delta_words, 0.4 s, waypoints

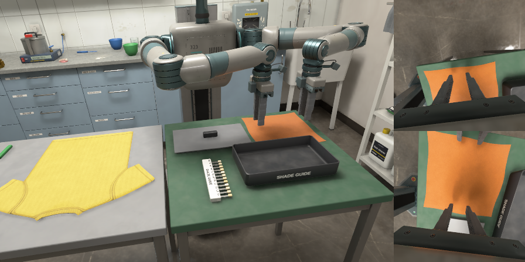R 222 470 921, 0 100 0, 14 0 -99, 40. L 412 471 949, 0 100 0, 14 0 -99, 40. Base. Camera 524, -3 48 88, 100 5 0

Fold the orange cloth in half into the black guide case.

R left 4 down 44 L left 4 down 44 near 2 B500500500
